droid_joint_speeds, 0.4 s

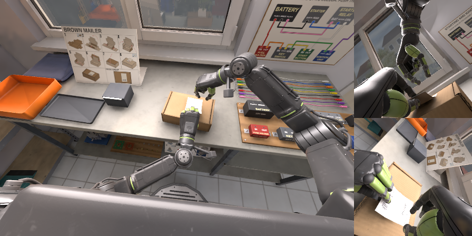R joints 58 30 -54 92 72 -72 -29, 527 -70 136, 13 -5 -99, 27 96 -1, 12, tips 15 28 125, 15 66 125, 6 44 74, -10 40 66, -22 39 60. L joints 8 8 -58 99 95 54 -92, 469 -37 97, 88 -7 -47, -47 4 -88, 0, tips 15 -43 124, 16 -54 126, 6 -44 68, -10 -41 61, -21 -40 55. Torso joints 396. Base. Head 6 56. Camera 93 6 593, 56 6 -83, 10 -100 0

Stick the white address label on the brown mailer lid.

[-0.08, -0.20, -0.11, -0.15, -0.18, 0.14, 0.03, 0.87, 0.000, 0.000, 0.000, 0.000, 0.000, 0.000, 0.000, 0.000, 0.000, 0.000, 0.000, 0.000, 0.000, 0.000, 0.000, 0.00, 0.00, 0.00, 0.00, 0.00, 0.00, 0.00, 1.00, 0.000, 0.000, 0.000, 0.000, 0.000, 0.000, 0.000, 0.000, 0.000, 0.000, 0.000, 0.000, 0.000, 0.000, 0.000, 0.000, 0.000, 0.000, 0.000, 0.00, 0.00]
